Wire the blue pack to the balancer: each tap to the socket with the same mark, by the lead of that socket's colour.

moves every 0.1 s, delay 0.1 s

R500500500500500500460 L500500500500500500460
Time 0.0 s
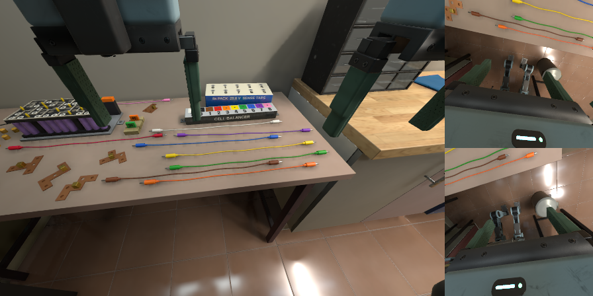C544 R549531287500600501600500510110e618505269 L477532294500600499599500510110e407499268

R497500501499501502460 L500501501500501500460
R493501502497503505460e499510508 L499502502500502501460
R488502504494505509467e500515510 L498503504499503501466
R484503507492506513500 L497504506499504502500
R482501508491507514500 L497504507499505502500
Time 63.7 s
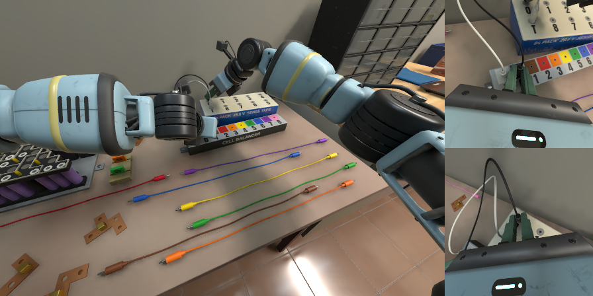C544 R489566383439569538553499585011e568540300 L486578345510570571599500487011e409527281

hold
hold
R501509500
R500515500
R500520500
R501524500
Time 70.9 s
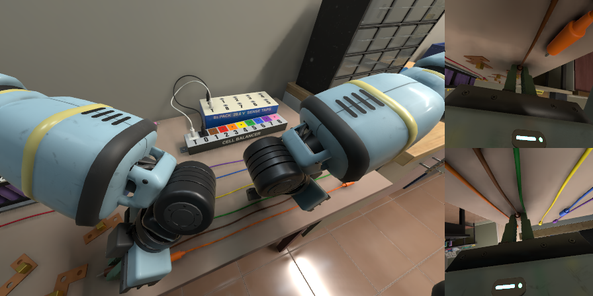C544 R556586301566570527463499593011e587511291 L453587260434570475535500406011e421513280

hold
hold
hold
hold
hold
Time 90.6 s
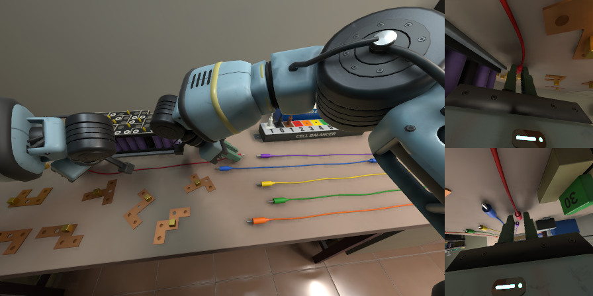C544 R512586327569571517477500597020e541518293 L404587317433570524466500406011e381525261

hold
hold
R500502500500500500480
hold
hold
hold
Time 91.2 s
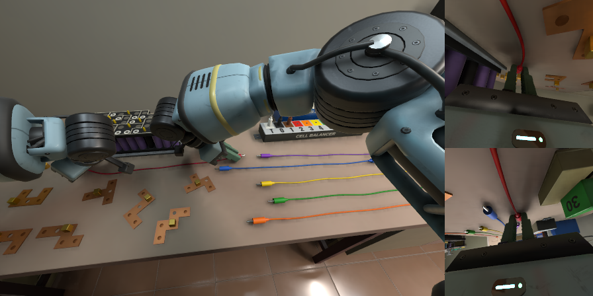C544 R512586327569570517477500597011e541519293 L404587317433570524466500406011e381525261

hold
hold
R499492501e499492497 L500490500
R498480501500500501500 L502479500500500499500
R499471498500503502500 L507471499501497498500
R500469496501506504500 L512469497502493496500
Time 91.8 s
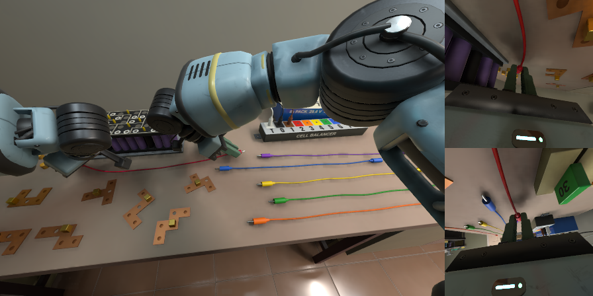C544 R512580327568571516477499597011e541515292 L405581317434571524466500406011e380523260

R502474495503509507500 L517473496503488494500
R503480493504511508500 L520479495504486492500e511487506
R503483493503512508500 L521482495504485491500e512484505
R503483493503513509500 L522482494504485491500e512481503
R503483493504513509500 L522482494504485491500e511485503
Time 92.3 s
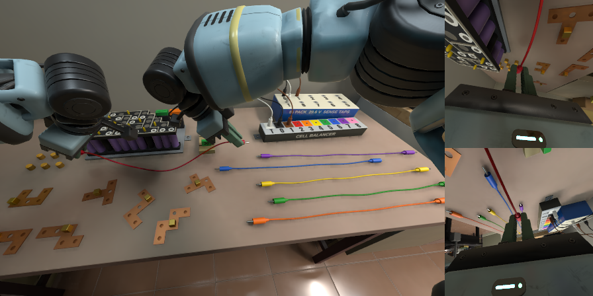C544 R513568324561579508497492600011e548508291 L415569314440579514490510401011e385516262

R503483492504512509500 L522482495505485491500e509490503
R503483492503512508500 L521483495505485491500e508493503
R503483493503512508500 L521482494504485491500e508493503
R503484493504512509500 L521483494504485491500e509492503
R502485493504512509500 L522484495504485491500
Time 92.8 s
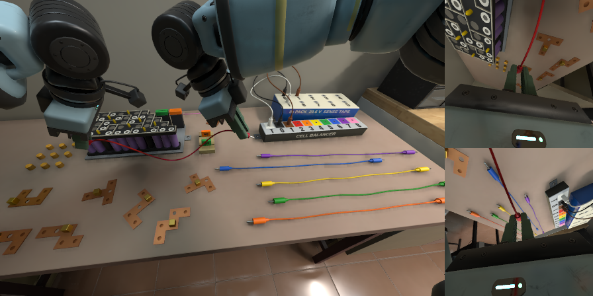C544 R514558320548588502522486597011e557501289 L427558311451587505521517404011e390510263

R503486493503512509500 L522485494504485491500
R503486493503512508500e517489493 L522486494504485491500
R503487493503513508500e517488492 L522487495504485491500
R502488492504513509500 L522488495504485491500
R502489493504512509500 L522489495504485491500
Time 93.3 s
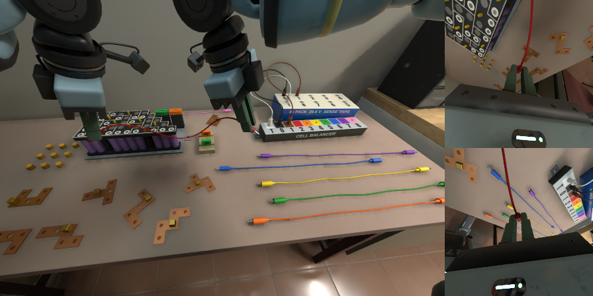C544 R516551316532595498546486587011e567496286 L439551308466594500551518416011e394507265

R503490493503512509500e521499497 L523489495504485491500
R502490493503512509500e521505501 L523490495505485491500
R502491493503512509500e522508502 L522491494505485491500
R502491493504512509500e522508501 L522491494504485491500
R502491493504512508500e521509501 L522491495504485491500
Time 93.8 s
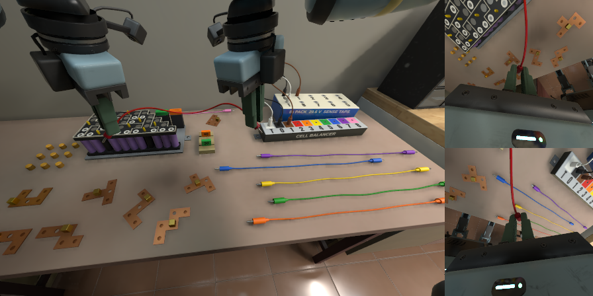C544 R517545312515599500567490573011e579495284 L452545305482598501576514436011e396503264

R502491493503512508500e519509501 L522491495504485491500e502498501
R502491493503512509500e519509500 L522491495504485491500
R502491494503512508500e517509500 L522492496504486491500
R503492494503510507500e515506498 L520492496504487492500
R502494495503508506500e512504498 L515494497503490494500
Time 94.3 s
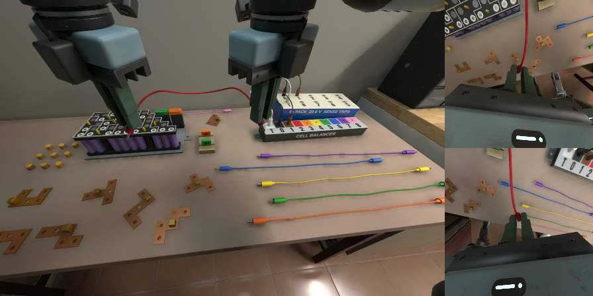C544 R518540308500600505583497555011e589500284 L464540302498600506592504461011e398501264

R501496497502505504500e508505500 L510496498502494496500
L505498499501497498500
R500500500500501500500 L501500500500499499500
hold
hold
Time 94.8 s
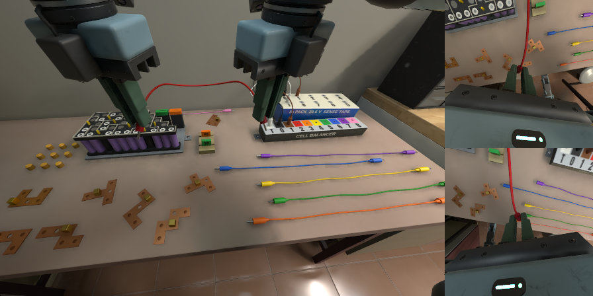C544 R519538307496600508587500549011e593502284 L468538302503600508595500469011e399500263

hold
B500499499
B502496496
B504490490
B507483482
B509477475
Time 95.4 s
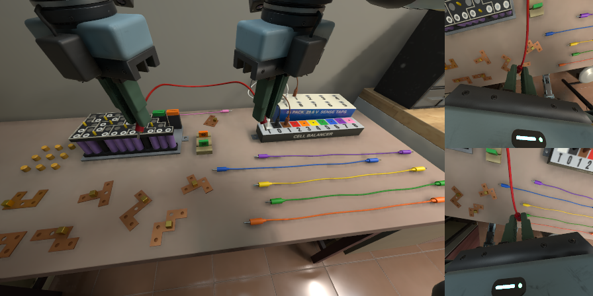C544 R519538307496600508587499549011e594502284 L468538302503600508595500469011e399500264

B510472471
B511468468
B512466465
B513466464
B512467465
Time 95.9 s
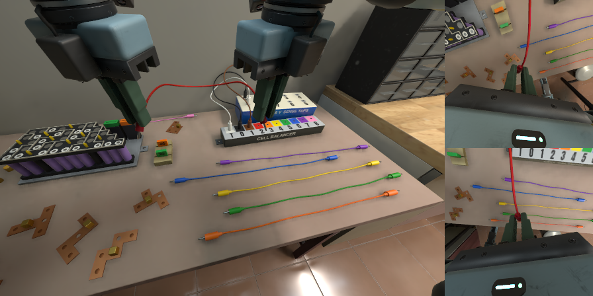C544 R519538307496600508587500550011e593502284 L468538302503600508595500469011e399500264

B511469467
B510472470
B509477476
B507483482
B504490489
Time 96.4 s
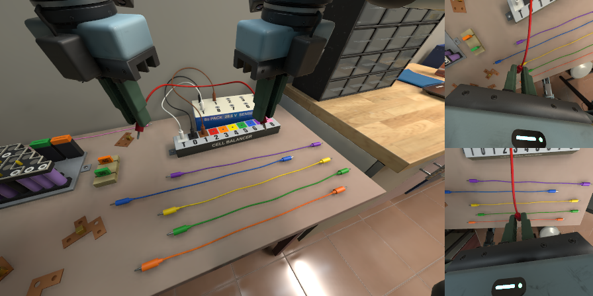C544 R518538307496600508587500550011e593502284 L468538302503600508595500469011e398500263

hold
hold
hold
hold
hold
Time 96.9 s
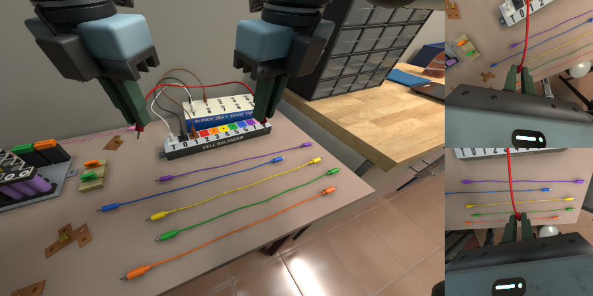C544 R519538307496600508587500550011e593502284 L468538302503600508595500469011e399500264

hold
hold
R497501512503499502500 L503501507503499499500e501506505
R493503526505497504500 L506502515507498498500e503510509
R490504540507495507500 L510504522510497498500e504508508
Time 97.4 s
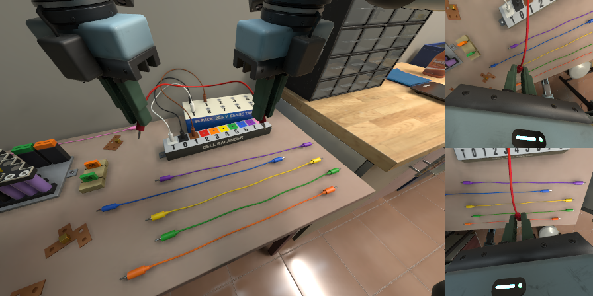C544 R518539309495599509587500550011e593502284 L468539303503599510595500469011e399501265

R487505549510494509500 L512505528513497497500
R486505553512494509500 L513505530514497497500e506510510
R485505555512493509500 L513504531514496497500e506513511
R485505556512493509500 L513506531514496497500
R485504555512494510500e491514509 L514507531514496497500
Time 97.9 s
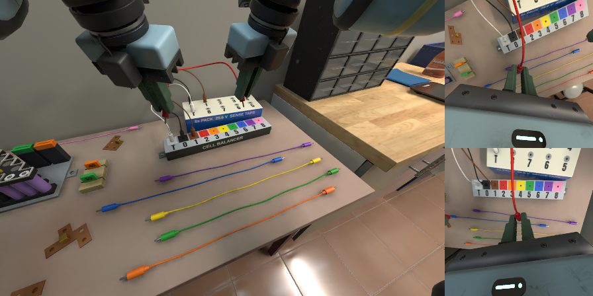C544 R511541335479595525580503560011e590509289 L474541318507594532597502475011e402506270

R485503555512494510500 L514509531515496496500
R485503555512493510500 L513511530515497496500
R485503555512493510500 L513514531514497497500
R485502554512494509500e479516509 L513517531514496497500
R486507550511495508500 L512522528513496497500
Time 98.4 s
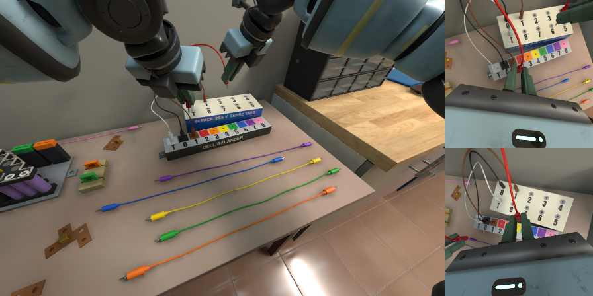C544 R504543365459582539572503570011e582519295 L482547334509582557598501483011e406511274

R488514542510495508500 L509528523511497497500
R492524528507496506500 L506533515507498498500e503516507
R496530513 L503534507504499499500e501514505
R499528504 L501529502
R500522500 L500522500
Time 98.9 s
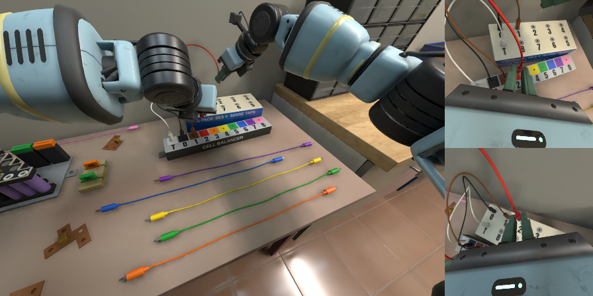C544 R499553383447571547566500575011e574530299 L487562345509571570599500487011e409519278

R500514500 L500514500
R500505500 L500506500
hold
hold
R500501500
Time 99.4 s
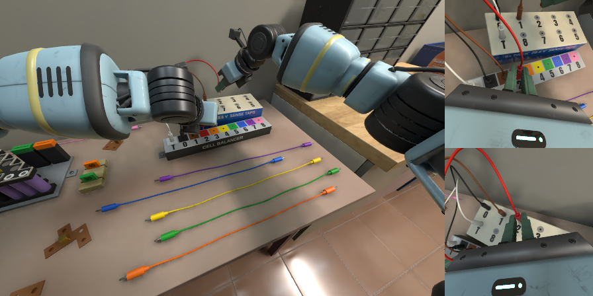C544 R499559384447571547566500575011e575533299 L487569345509571570599500487011e409523280

hold
hold
hold
hold
L499499500
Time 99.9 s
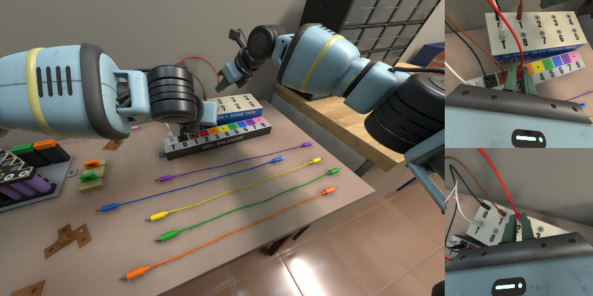C544 R499559384447571547566500575011e575533299 L487569345509571570599500487011e409523280

hold
hold
hold
R500504500 L500505500
R500509499 L500509499
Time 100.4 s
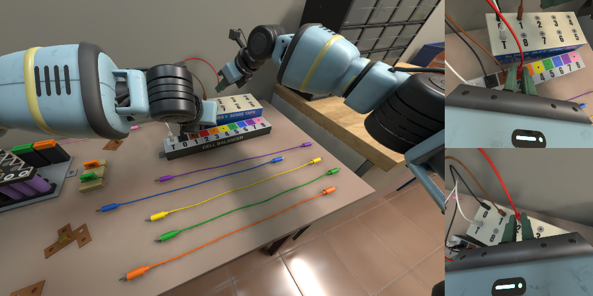C544 R499559384447571547566500575011e575533299 L486569345509571570599500487011e409523280

R500510499 L500510500
R500508500 L500508500
R500507500 L500507500
R500506500 L500506500
R500504500e500497500
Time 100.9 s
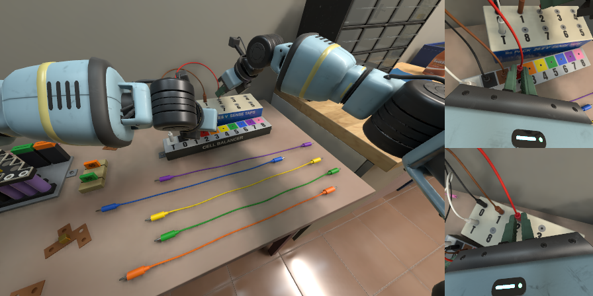C544 R499564384447571547566500575011e576536299 L487573345510570571599499487011e409526280

Re501498499 L499503500
L499502500
L499502500499500501500
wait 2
R500507500 L499506500
R500511500 L499510500e502501501
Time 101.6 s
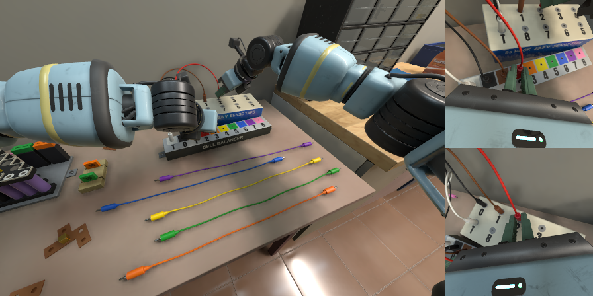C544 R499564384447570547566500575011e576535299 L487574345509570570599500487011e409526280

R500514500 L499513500
R500515500 L499514500
R500519500 L499517500
R500520500 L499518500
R500518500 L499517500
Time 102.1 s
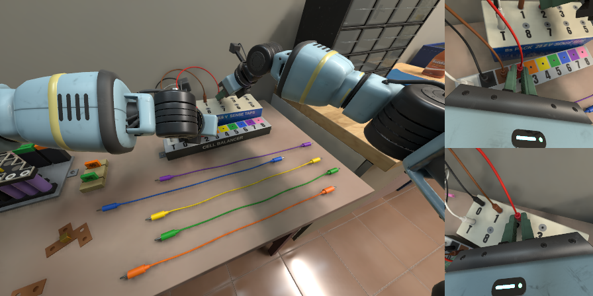C544 R499567384446569549566500575011e578538300 L487577345509569572599500487011e409528281

R500517500 L499516500
R500513500 L499512500
R500508500 L499507500
R500503500 L499503499
R500500500 L499499499
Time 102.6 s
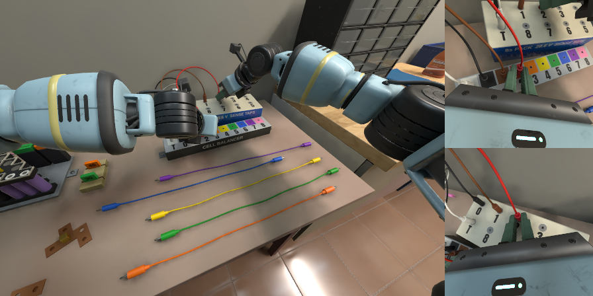C544 R499567384446569548566500575011e578538300 L487576345509569572599500487011e409528281

R500499500 L499498499
hold
hold
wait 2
R500498499
hold
